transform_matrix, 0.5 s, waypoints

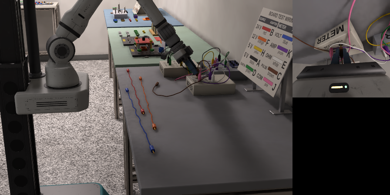R 661 18 84, 56 -31 -77, 48 88 0, 11. Base. Camera 218 -1826 590, 11 94 -32, 99 -12 -1
matrix: -0.670 0.483 0.563 0.661 0.369 0.875 -0.312 0.018 -0.644 -0.002 -0.765 0.084; gripper: 0.011
base: 0.000 0.000 0.000

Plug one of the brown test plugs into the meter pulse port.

matrix: -0.671 0.484 0.562 0.661 0.370 0.875 -0.312 0.018 -0.643 -0.002 -0.766 0.063; gripper: 0.000
